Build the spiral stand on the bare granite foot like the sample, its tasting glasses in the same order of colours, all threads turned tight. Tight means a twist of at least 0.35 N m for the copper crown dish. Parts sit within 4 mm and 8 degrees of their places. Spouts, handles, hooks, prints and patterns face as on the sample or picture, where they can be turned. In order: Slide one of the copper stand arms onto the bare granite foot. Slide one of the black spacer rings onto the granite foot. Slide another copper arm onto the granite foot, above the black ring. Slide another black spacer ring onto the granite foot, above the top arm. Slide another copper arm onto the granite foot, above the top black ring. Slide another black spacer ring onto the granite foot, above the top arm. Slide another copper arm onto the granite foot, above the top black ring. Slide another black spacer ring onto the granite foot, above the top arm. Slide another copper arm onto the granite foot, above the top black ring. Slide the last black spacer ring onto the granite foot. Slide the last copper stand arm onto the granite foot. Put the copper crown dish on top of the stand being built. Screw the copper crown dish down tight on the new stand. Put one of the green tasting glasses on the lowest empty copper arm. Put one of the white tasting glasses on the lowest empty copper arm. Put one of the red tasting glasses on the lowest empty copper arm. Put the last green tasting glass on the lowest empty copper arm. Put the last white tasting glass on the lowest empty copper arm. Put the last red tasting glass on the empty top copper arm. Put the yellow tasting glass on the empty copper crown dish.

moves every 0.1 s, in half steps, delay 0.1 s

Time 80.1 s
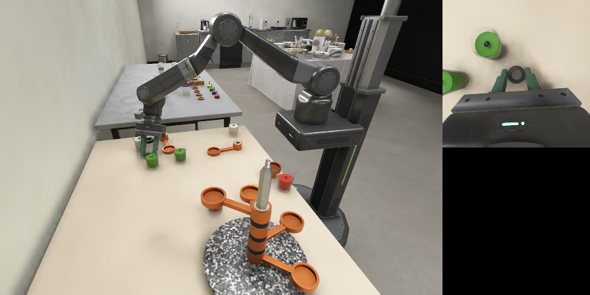C531 R426625436490587451402500519038e503512464

R509402491
R520400479500498500500
R536406460500496500500
R549418445
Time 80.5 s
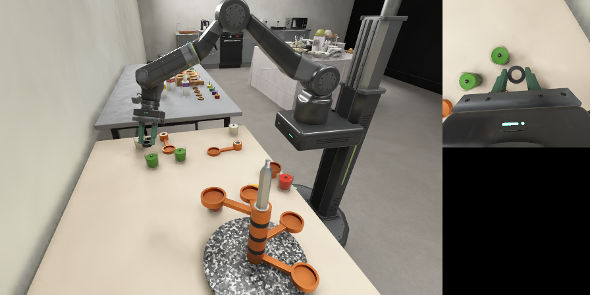C531 R428607434490587451402499519038e510500464

R558432432498496499500
R564444425
R566452422500496500500
R569454419
